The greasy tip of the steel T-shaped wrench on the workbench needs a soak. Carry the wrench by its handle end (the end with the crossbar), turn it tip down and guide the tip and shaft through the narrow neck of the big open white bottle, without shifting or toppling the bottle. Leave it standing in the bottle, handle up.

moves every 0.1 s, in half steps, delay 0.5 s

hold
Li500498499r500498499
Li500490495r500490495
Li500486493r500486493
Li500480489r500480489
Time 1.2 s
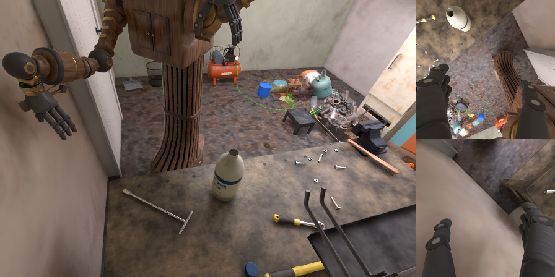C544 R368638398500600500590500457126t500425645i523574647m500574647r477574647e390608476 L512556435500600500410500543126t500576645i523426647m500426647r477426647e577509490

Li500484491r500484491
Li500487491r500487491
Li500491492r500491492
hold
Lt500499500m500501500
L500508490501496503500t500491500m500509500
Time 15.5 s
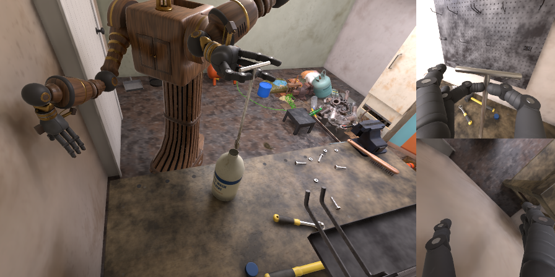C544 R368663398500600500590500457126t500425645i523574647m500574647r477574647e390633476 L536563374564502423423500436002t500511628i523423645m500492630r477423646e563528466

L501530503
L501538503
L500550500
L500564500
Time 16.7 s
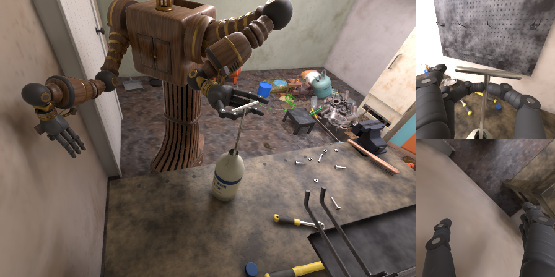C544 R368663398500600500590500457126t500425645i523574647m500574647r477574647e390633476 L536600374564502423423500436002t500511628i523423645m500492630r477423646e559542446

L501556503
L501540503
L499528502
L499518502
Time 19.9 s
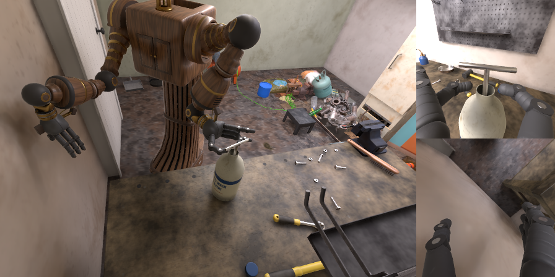C544 R368663398500600500590500457126t500425645i523574647m500574647r477574647e390633476 L533630378560503420420500440044t500532629i523397629m500470631r477398630e533550425

L492500511
L498500503
hold
hold
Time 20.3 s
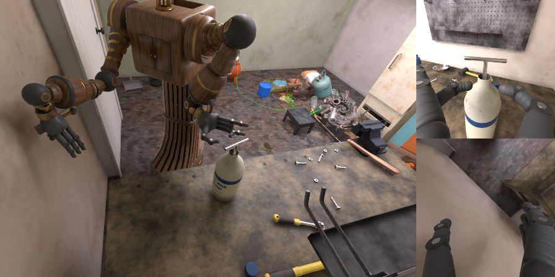C544 R368663398500600500590500457126t500425645i523574647m500574647r477574647e390633476 L526630388552503415415500448044t500532629i523397629m500470631r477399631e528550423

hold
hold
hold
hold
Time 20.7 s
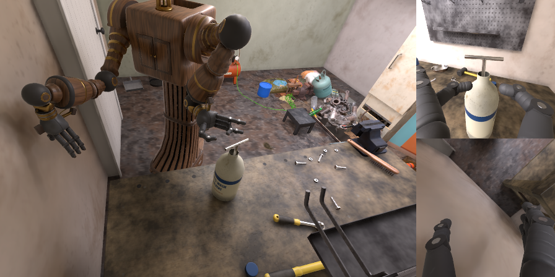C544 R368663398500600500590500457126t500425645i523574647m500574647r477574647e390633476 L525630389552502414414500448044t500532629i523397629m500470631r477399631e526550422

hold
hold
hold
hold
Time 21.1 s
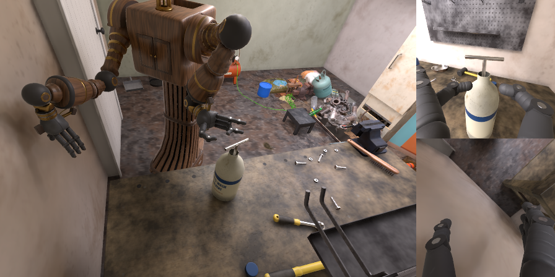C544 R368663398500600500590500457126t500425645i523574647m500574647r477574647e390633476 L525630389552502414414500448044t500532629i523397629m500470631r477399631e526550423

hold
hold
hold
hold
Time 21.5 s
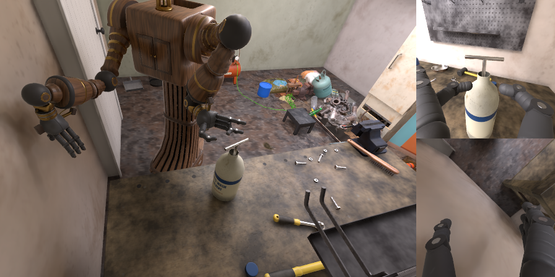C544 R368663398500600500590500457126t500425645i523574647m500574647r477574647e390633476 L525630389552502414414500448044t500532629i523397629m500470631r477399631e526550423

done
